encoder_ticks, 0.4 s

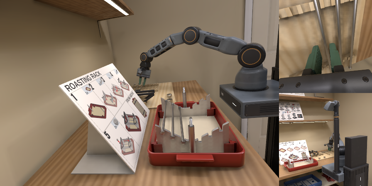R joints 26 58 55 10 52 -122, 664 -268 60, 30 0 -95, 95 0 30, 20. Torso joints 519. Base. Camera 486 909 332, 17 -95 -28, -98 -13 -14
2346,2710,2671,2164,2635,665,20,519,0,0,2048

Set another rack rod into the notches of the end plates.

2347,2716,2664,2163,2633,664,20,519,0,0,2048
